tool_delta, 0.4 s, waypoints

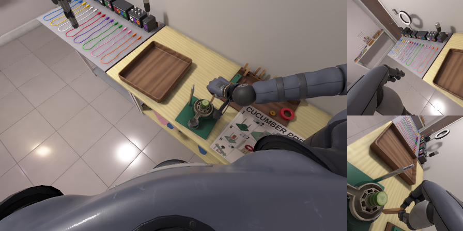R 194 583 368, 24 94 26, -68 -4 73, 0, tips 15 38 124, 16 55 125, 7 45 63, -10 42 56, -22 42 51. L -272 229 404, 0 100 1, 46 0 -89, 96, tips 15 12 123, 21 -106 124, 4 -106 125, -13 -107 122, -28 -104 102. Base. Head -12 66. Camera 754, 0 91 41, 100 0 0

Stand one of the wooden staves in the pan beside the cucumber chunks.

R550477485493501482500t501510497i502490496m500500500r500500500l501499501 L500500500 B500500499
